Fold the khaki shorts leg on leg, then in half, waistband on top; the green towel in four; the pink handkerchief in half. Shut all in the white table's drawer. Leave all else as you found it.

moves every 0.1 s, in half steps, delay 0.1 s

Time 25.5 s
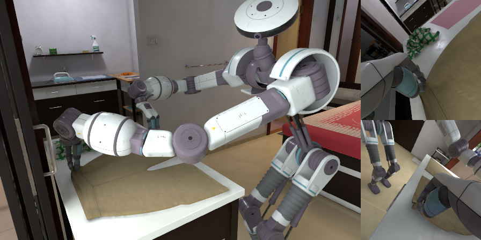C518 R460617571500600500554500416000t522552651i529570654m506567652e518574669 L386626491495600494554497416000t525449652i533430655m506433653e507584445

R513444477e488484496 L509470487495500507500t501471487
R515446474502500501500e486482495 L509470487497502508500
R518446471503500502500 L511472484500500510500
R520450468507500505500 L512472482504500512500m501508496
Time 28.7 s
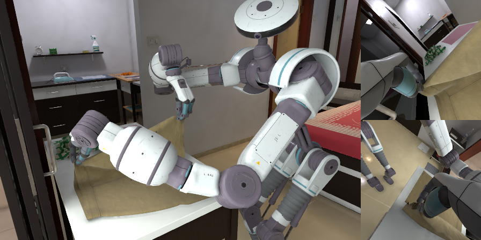C518 R498577509480593531550536421000t522552651i529570654m506567652e475561612 L407603457467592520550535421000t517447651i527433655m504432655e537603408

hold
hold
hold
hold
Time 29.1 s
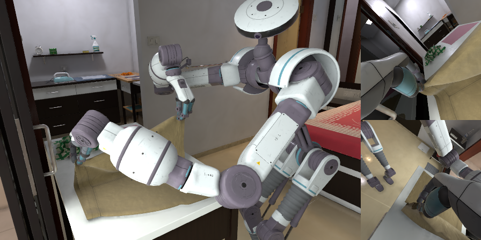C518 R498577509481593531550536421000t522552651i529570654m506567652e475561612 L407603457467592520550535421000t519447651i532434655m504432655e537603408

hold
hold
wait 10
R502494497502498501500 L501496498502500501500
R506492492 L505492496503500502500
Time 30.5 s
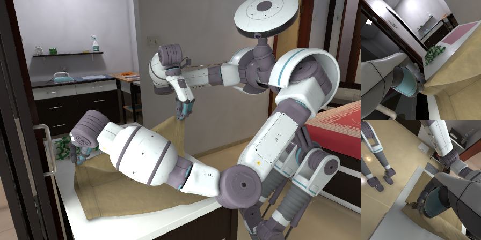C518 R498577509481593531550536421000t522552651i529570654m506567652e475561612 L407603457467592520550535421000t519447651i532434655m504432655e537603408

R511494484 L510494490503500502500
R517502475503500502500 L510500485503500502500
R521506466505500503500 L512504479505500503500
R525510457507500505500 L514506476507500505500
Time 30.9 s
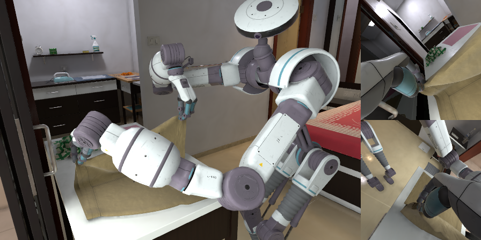C518 R501576506479592532550538422000t522552651i529570654m506567652e474560608 L409602455465591522550537422000t519447651i532434655m504432655e539604407

R530514450508500503500e484478435 L518508471507500505500
R534516443509500504500e481454439 L519508469508500506500
R534520443508500506500e484456435 L520510468509500504500
R533522445505500506500e489478432 L520514468509500504500
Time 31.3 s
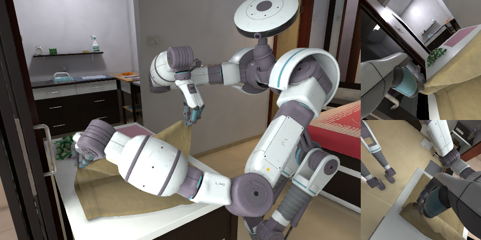C518 R506579496476590538549544425000t522553651i529570654m506567652e471555595 L412604450462589526548543424000t519447651i532434655m504432655e544608405

R533528448507500505500e492498431 L519514469508500506500
R531528448507500505500 L516514470508500506500
R530532450507500505500 L516516473507500505500
R530532453507500505500 L515518474508500503500
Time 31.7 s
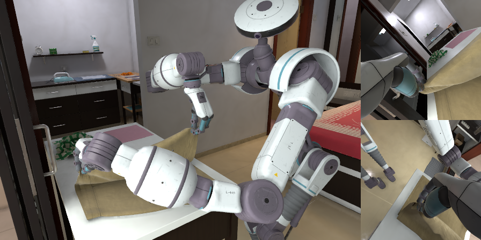C518 R513585485473587542547550427000t522553651i529570654m506567652e469552580 L416606444459586532547549427000t519447651i532434655m504432655e550612403

R528536456507500505500 L515520474508500506500
R527536458507500505500e502484441 L514520476508500506500
R526540459507500505500e500464447 L514522476508500506500
R522540461505500506500e503470446 L512520479508500506500
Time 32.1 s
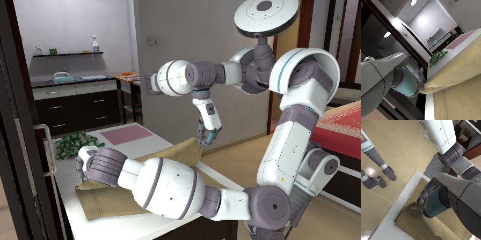C518 R518592477471583547545556430000t522553651i529570654m506567652e470552567 L419610439456582536545555429000t519447651i532435654m504432655e555616403

R522544464507500505500e507498444 L514526480509500504500
R520544468507500505500 L511524481509500504500
R516548470507500505500 L510526482507500505500
R515550474507498505500 L509526484507500505500
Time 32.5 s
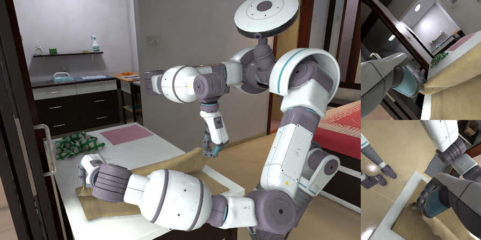C518 R523601470468579552543561433000t522553651i529570654m506567652e471549556 L422615435454578541543561433000t519447651i532435654m504432655e559620404

R514548476505498503500 L508524488507500505500
R514550480503500502500 L508526488505500503500
R510550482501500503500 L506526492503500502500
R507550486 L503526492
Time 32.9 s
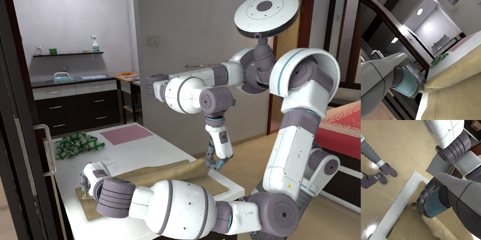C518 R525611465466576555541564436000t522553651i529570654m506567652e473554548 L423620433451575544541564435000t519447651i532435654m504432655e562624405

R505546489 L502526497
R503544495 L502522497
R502534497 L501518498
R501526498500500500500e502510501 L499512497
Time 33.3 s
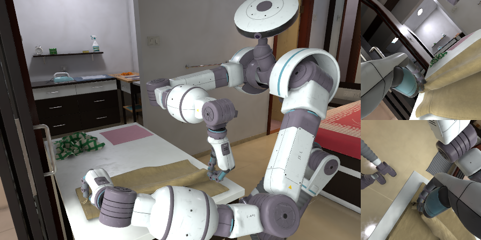C518 R526620463465576554541565436000t522553651i529570654m506567652e475559545 L424625432451575545541565435000t519447651i532435654m504432655e564625406

R501518498e500504500 L500510500
R500512500e500502500 L500506500e503498495
hold
hold
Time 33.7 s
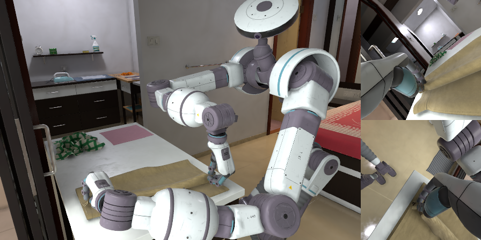C518 R526623463465576554541565436000t522553651i529570654m506567652e475561545 L424627432451575545541565435000t519447651i532435654m504432655e564626407

hold
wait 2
R501500498t504527488 Li497521490m502512494
Rt503520492i500484494m500496499 L501498498t505477490i497517492m502510495
R501498498t501504498i500494498m500502501 Lt503494498i498504497m502502498
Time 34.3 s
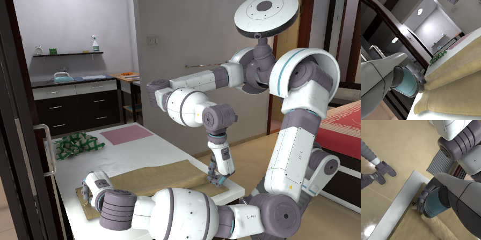C518 R526623463465576554541565436000t522553651i529570654m506567652e475561545 L424626432451575544541565435000t519447651i531435654m504432655e564625406

R501498498t500492502i500501500m500505502 Lt503504502i500498500m501500500
R501498498t500487502i500506500m500509502 L500498500t504510502i500494500m501496499
R501498498t500489503i500503501m500506502 L501498498t504509502i500497500m500500499
R501498498t500491501i500505501m500505501 L501496498t503510501i500494500m500495499
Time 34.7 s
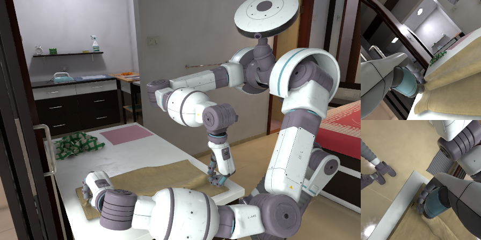C518 R526623463465576554541565436004t522547652i530572654m506572654e475561545 L424626432451575544541565435000t520451653i530431654m506430655e564625406

R501498498t500497500m500501500 L501498498t500503500i500498500m500499500
R501498498t500496500i500505500m500504500 L501498498t500503500i500496500m500496500
R501498498t500501500i500501500m500501500 L501498498t499500499i500498500
R502498497t500497500i500503500m500504500 Lt499504500i500495500m500495500
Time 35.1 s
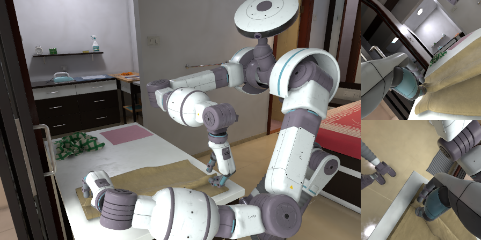C518 R527623463465576554541565436017t522539653i530577655m506577654e475560544 L424626431451575544541565435012t522459653i530427654m506427654e565625406

R502498497t500499500i500501500m500501500 L501498498t500501500i500498500m500498500
R501498498t500495500i500504500m500504500 Lt500504500i500496500m500496500
R501498498t500499500i500501500m500501500 L501498498t500502500i500498500m500498500
R501498498t500496500i500504500m500504500 L500498500t500505500i500495500m500495500
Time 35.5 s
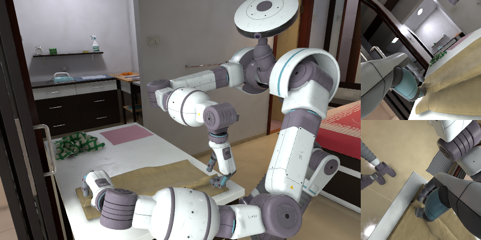C518 R527622462465576554541565436023t521537653i530580655m506580655e475560544 L425625431451575544541565435018t521461653i530423654m506423654e565625405

R501498498t500499500i500501500m500501500 L501496498t500502500i500499500m500499500
R501498498t500496500i500504500m500504500 Lt500505500i500496500m500496500
R501498498t500494500i500506500m500506500 Lt500507500i500494500m500494500
Rt500490500i500509500m500509500 L500500500t500510500i500490500m500490500
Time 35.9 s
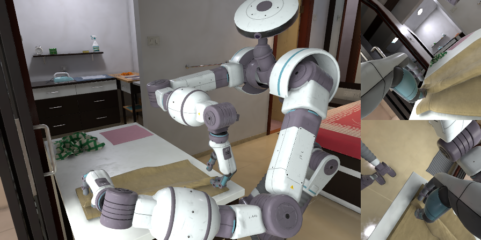C518 R527622462465576554541565436028t521534653i530583655m506583655e475560543 L425625431451575544541565435025t521465653i530419654m506419654e565625405

Rt500490500i500510500m500510500 Lt500511500i500489500m500489500
hold
hold
Rm500501500
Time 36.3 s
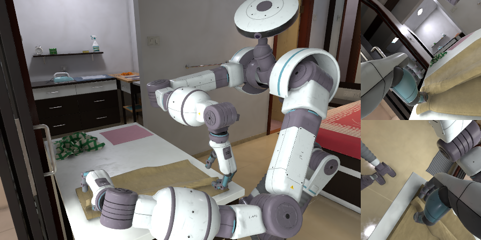C518 R527622462465576554541565436050t521523653i530593655m506594655e476560543 L425625431451575544541565435049t521476653i530407654m506407654e565625405

hold
R500498500
R500496500498502499500t500499500 L500498500498500499500
R498492499497506498500 L500496500497500498500
R497490501497508498500m500501500 L500494500495500497500
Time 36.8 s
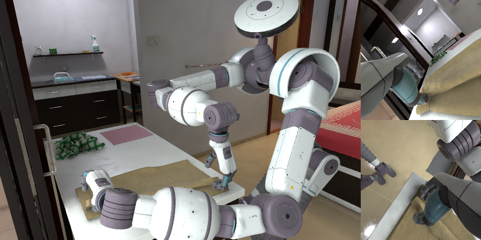C518 R527621462465577554541564435052t521522653i530594655m506595655e475560543 L425625431452575544541564435052t521478653i530406654m506406654e565625405

R497486501497510498500t500499500i500501500 L500494500496500495500
R497482501494512498500 L500492500495500494500
R496478499492514497500t500498500i500502500m500502500 L501490498493500493500
R493474500491516496500t500499500i500501500m500501500 L501488498490502493500t500499500
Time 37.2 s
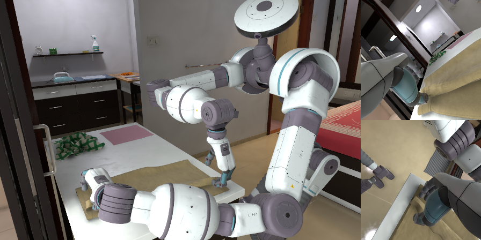C518 R527619461470579554538562431054t521521653i530595655m506595655e475560546 L425623431454578542543561433052t521478653i530406654m506406654e564623403

R492474502491520496500t500497500i500503500m500503500 L500488500490502490500
R490476500489522495500t500499500i500501500m500501500 L501488503488502489500i500501500m500501500
R488486499488526496500t500496500i500504500m500504500 L501488503486502488500
R486492500488528499500t500499500i500501500m500501500 L499488502486502488500
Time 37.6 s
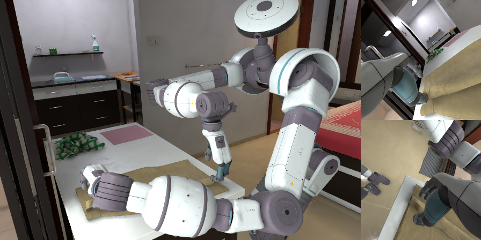C518 R526614461480583552530556422058t521519653i530597655m506598655e473560551 L425621430460584537546553429051t521477653i530406654m506406654e562619400

R480496501489530502500t501496500i500504500m500503500 L499488502486502488500
R474498502487532505500t501499500i500501500m500501500e494498537 L501490503488502489500
R468500505487534505500t500496500i500504500m500504500 L501492503488500489500t501497500i500501500
R461500504485534507500t500499500i500501500m500501500 L499492504487500487500t500499500
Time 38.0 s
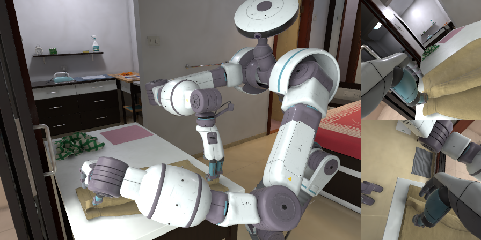C518 R523613461490587547512548413064t521516653i530600655m506600655e472561558 L425619430467590529549542424050t521477653i530407654m506407654e559613397

R455502505485532507500t500496500i500504500m500504500 L499492504486502488500t500498500
R449500506485532507500t500499500i500501500m500501500 L499494504486502488500t500501500m500501500
R446500509487532505500t500496500i500504500m500504500 L499498502486502488500
R442500506487534505500t500499500i500501500m500501500 L499498502486500488500
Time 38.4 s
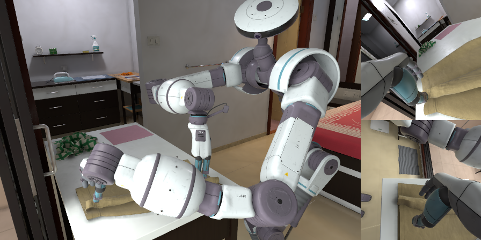C518 R514613462496591540489540409069t521513653i530603655m506603655e471562567 L426618431475595521551531420048t521476653i530408654m506407654e555608395

R439502507487534505500t500495500i500504500m500504500 L499498504486500488500
R438502509487532508500t500498500i500501500m500501500e501502544 L500498507485500487500
R437502507487532508500t500495500i500504500m500504500e501500542 L499500509486500485500
R436502509485532507500t500498500i500501500m500501500 L497500508485500487500
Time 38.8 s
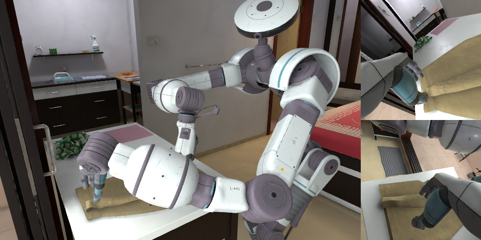C518 R502613463501595532467530411076t521510653i530606655m506606655e471564577 L426618431483598512553519418048t521476653i530408654m506408654e551603395

R436504509487534505500t500495500i500505500m500505500 L499504509486500485500
R436502509485534507500t500498500i500502500m500502500 L496500509485500487500
R439502507487532508500t500496500i500505500m500505500 L498504511483500486500
R442504506487532508500t500498500i500502500m500502500 L498504511483500486500
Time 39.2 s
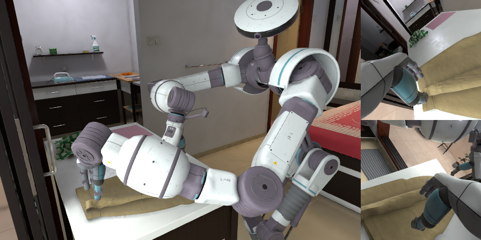C518 R489614464504598522445520419083t521506653i530610655m506610655e472566584 L426618432493600501555505416048t521476653i530408654m506408654e546599396

R445502506487532505500t500495500i500505500m500505500e504508522 L498504511485500487500
R447504507487534505500t500498500i500502500m500502500 L498504511485500487500
R451504505485534507500t500495500i500505500m500505500 L499506509485500487500
R456506504487534508500t500498500i500502500m500502500 L498502511485500487500
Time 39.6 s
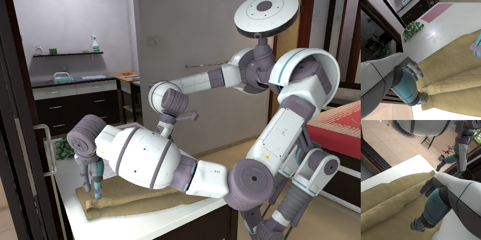C518 R478614464504599512427511432091t521502654i530614655m505614655e472568589 L426619434503599490554490417048t521476653i530408654m506408654e540594398

R462504503487532508500t500495500i500505500m500505500 L499506509486500485500
R469504503488532506500t500495500i500505500m500505500 L497506508486500485500
R476510500491526506500 L498508503490500490500
R480516498495522504500e501508491 L501508503
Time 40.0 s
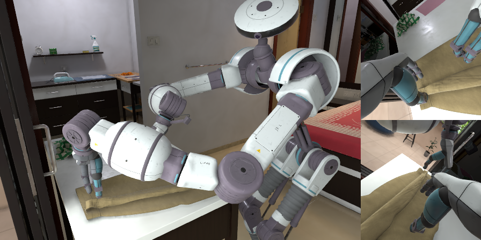C518 R469615465501600502413502450101t521497654i530619655m505619655e474572591 L426620435513597480553477418048t521476653i530408654m506408654e534590401

R481522496499518502500e501506488 L502512501
R483526496501516503500 L502512501
R487532498502514501500 L502514501
R488532499501512503500 L502514501
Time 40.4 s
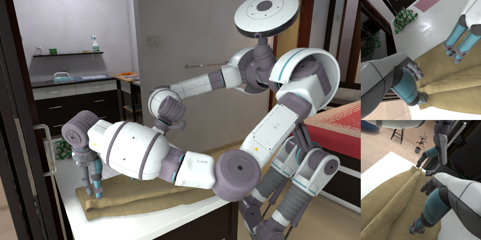C518 R465619464500600499407500463106t521495653i530621655m505621655e474575589 L426622435514597478552474419048t521476653i530408654m506408654e534590402

R490528500499510502500 L500512500
R493524500499508502500 L499510502
R496520499500508500500 L499508502
R497516498500506500500 L500508500
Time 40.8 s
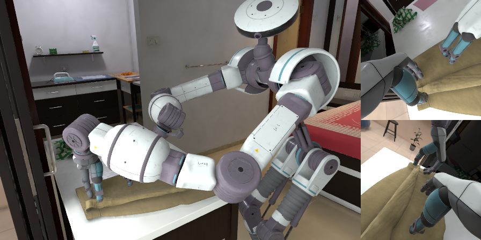C518 R463625464499600499405499470106t521495653i530621655m505621655e475579587 L426625435514597478552474419048t521476653i530408654m506408654e534591402

R498510499502504501500
R498506499
R500504500500502500500 L500500500
hold
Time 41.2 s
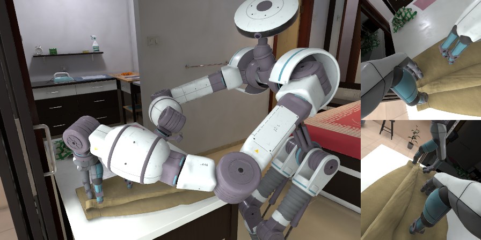C518 R463628464499600500404499473106t521495653i530621655m505621655e476580586 L426626435514597478552474419048t521476653i530408654m506408654e534592402

R500500500
hold
hold
R501500496 L501500498
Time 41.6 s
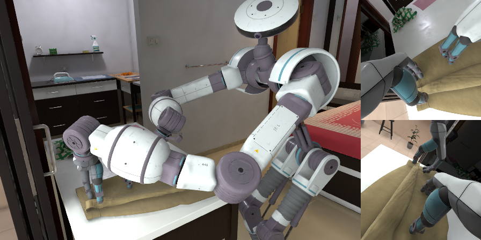C518 R463628464499600499404499474106t521495653i530621655m505621655e476580586 L426626435514597478552474419048t521476653i530408654m506408654e534592402

R504500491 L503500495
R507500483 L505502489
R509500477e497496476 L506502485
R509500470500498500500e496494471 L507502483
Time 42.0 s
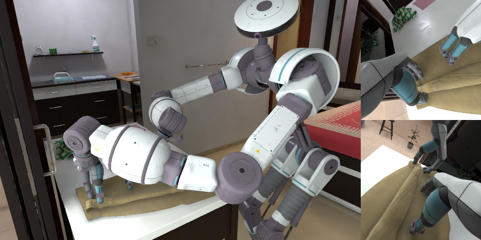C518 R464628461499600499404499474106t521495653i530621655m505621655e476581584 L427626434514597478552474419048t521476653i530408654m506408654e535592401

R511500466 L508500481
R513502467 L508502481
R512500469 L509500480
R510500468499498502500 L508502481500502500500
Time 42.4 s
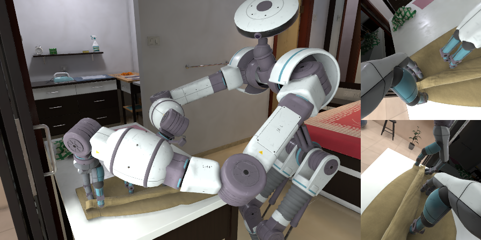C518 R466628455499600499404499473106t521495653i530621655m505621655e475580578 L428626430514597478552474419048t521476653i530408654m506408654e537592399

R510500468t500505501i500497501m500498500 L508502481
R513500467t501510502i499494501m500497500 L508502481
R510500468t501512502i499493501m500496500e499496466 L508500481
R512500469 L508500481
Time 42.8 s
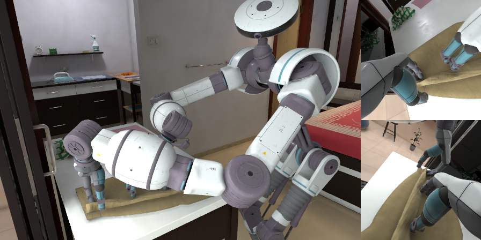C518 R468628448499600499404498472097t521501655i530617656m505619655e476581571 L430627427514597478552474418048t521476653i530408654m506408654e539592397

R509500472t500504500i500498500 L507502483
R508502478t500499499i500501500 L505502486
R505502486t500496499i500502499 L503500492
R502500494t500495499i500503499
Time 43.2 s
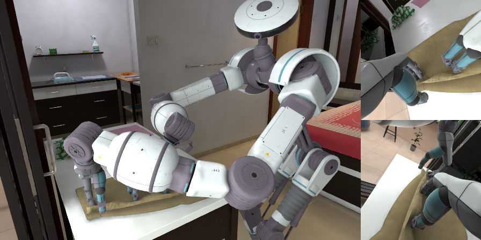C518 R470628443498600499404498472090t521506655i529615656m505617655e476581566 L432627423514597478552474418048t521476653i530408654m506408654e541592396

Rt500496499
R500500500t500497499
R500502500502498501500t500497500
Rt500498500
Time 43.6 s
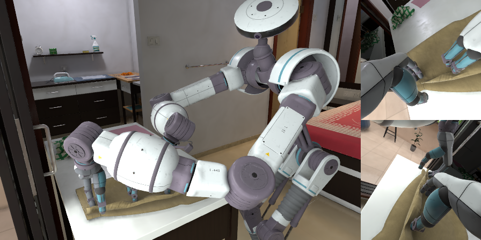C518 R470628443498600499404498472095t521501654i529617655m505617655e476581565 L432627423514597478552474418048t521476653i530408654m506408654e541592396

R500500500500500500500
hold
hold
R501500498
L501500498
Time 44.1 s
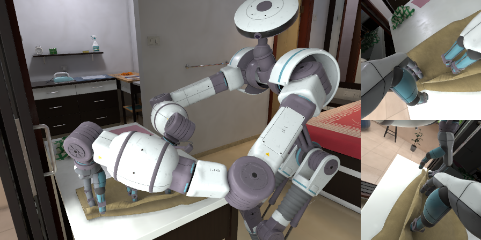C518 R470628443498600499404498472097t521500654i529617655m505617655e476581565 L432627423514597478552474418048t521476653i530408654m506408654e541592396

R502500494 L502500497
R503500492500498500500 L502500494
R504500488 L503500492499500502500
R505500486 L504500491
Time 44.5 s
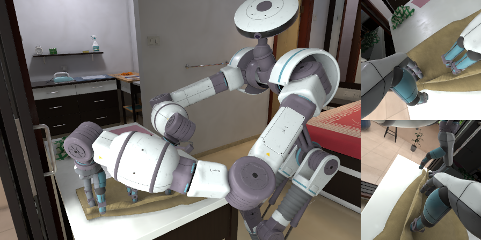C518 R470628442498600499404498471097t521500654i529617655m505617655e477581564 L432627423514597478552474418048t521476653i530408654m506408654e541592395

R505500482 L505500489
R506500480500498500500 L505500486
R506500480e501492481 L505500486
R508500478500498500500 L505500486
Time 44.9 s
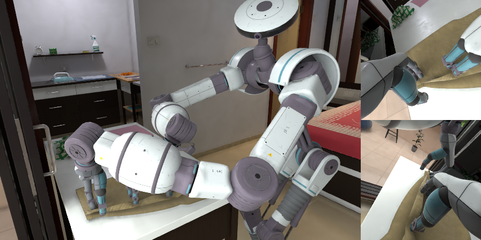C518 R471628439498600499405498470097t521500654i529617655m505617655e477582561 L433627421513597478552474418048t521476653i530408654m506408654e542592394

R508498478500498500500 L507498486
R508500478500498500500 L507500486
R506498477 L507498486
R507500476500498500500 L506500487
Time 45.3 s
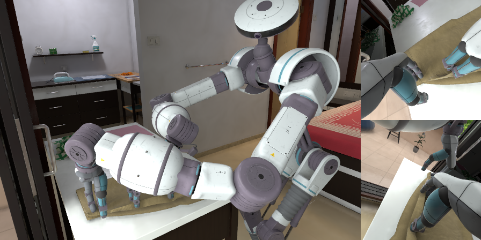C518 R473628435499600500405499469097t521500654i529617655m505617655e478581557 L434626418513597478552474418048t521476653i530408654m506408654e544592393

R508500474 L506500485
R508500474499498502500 L507500483
R510498471499498502500 L508498481
R512498469e505494472 L510498482
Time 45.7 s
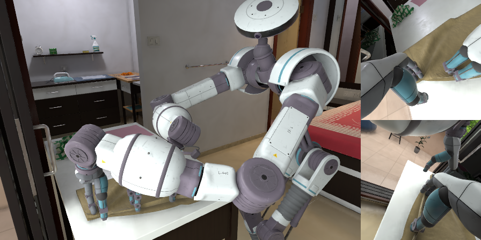C518 R475628429498600500405498468097t521499654i529617655m505617655e479581552 L435626415513597478552474418048t521476653i530408654m506408654e545592391

R512498469500498500500e503492471 L509498484
R510498471 L509498484i499501500e509492487
R510498475500498500500 L509498484
R505496479500498500500t500496500i501504500m500504500 L507494483
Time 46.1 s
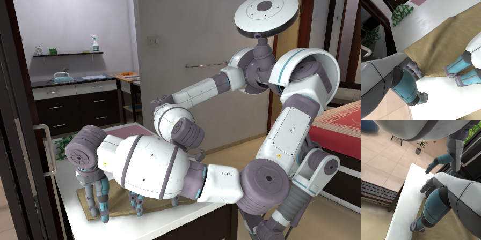C518 R477627423498600500406498466097t521499654i529617655m505617655e480580546 L437626412513597478552474418049t521476653i530408654m506408654e547591389

R506498485 L507496486500498500500
R504496491500498500500 L506496487500496500500
R502490497 L505492489502494501500
R502484501500496500500 L507486490503492502500
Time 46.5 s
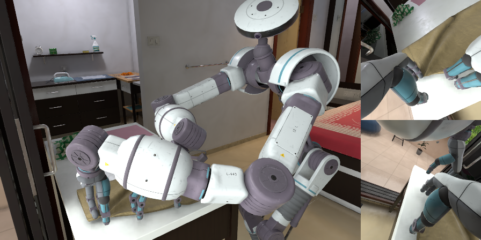C518 R478627420498600500406498465105t521496654i530621655m505620655e481580543 L439625409513597478553474419048t521476653i529408655m506408654e549590388

R503478502 L507478490505490503500i500501500
R505472503 L507472490505488503500
R507466505500498500500 L504468491505488503500i501501500
R507462505e492480504 L505468493505488503500
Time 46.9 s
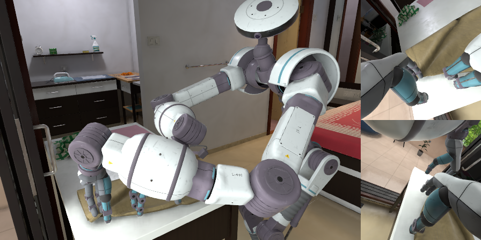C518 R479622420498600500407498464105t521495654i530621655m505621655e480578543 L440621407513597482558478422048t521476653i529408655m506408654e552590385

R507464505500498500500e492478504 L503468495503490502500
R505466503e493480503 L503470495503492502500
R505472503500498500500 L503476495502494501500
R505478503 L502482497502496501500
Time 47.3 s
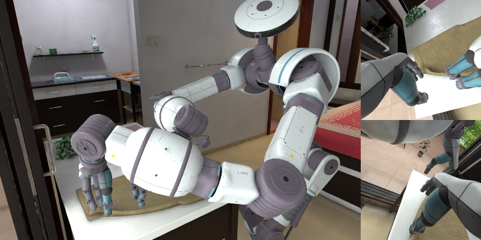C518 R480615421498600499407498462105t521495654i530621655m505621655e479574544 L441615406512598485564481426048t521476653i530408655m506408654e554589384

R503486502 L501488498502496501500
R502492501 L500492500
hold
hold
